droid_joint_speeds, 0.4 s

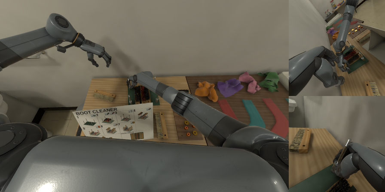R joints 51 -2 -56 39 70 -32 -9, 598 161 54, -19 29 -94, 72 69 7, 9, tips 17 34 123, 25 60 124, 6 60 124, -14 42 57. L joints 57 84 -66 84 -48 66 102, 543 281 340, 0 0 -100, -18 98 0, 44, tips 17 -16 123, 26 -77 125, 6 -77 124, -13 -40 66. Torso joints 783. Base. Head 4 60. Camera 117 5 741, 50 3 -87, 7 -100 0

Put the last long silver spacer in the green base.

[0.00, 0.07, -0.06, 0.11, -0.02, -0.01, 0.10, 0.87, -0.009, -0.063, 0.022, 0.003, 0.038, 0.013, 0.000, 0.037, 0.017, 0.000, 0.000, 0.000, 0.00, 0.00, 0.00, 0.00, 0.00, 0.00, 0.00, 0.54, 0.000, 0.000, 0.000, 0.000, 0.000, 0.000, 0.000, 0.000, 0.000, 0.000, 0.000, 0.000, 0.000, 0.000, 0.000, 0.000, 0.00, 0.00]
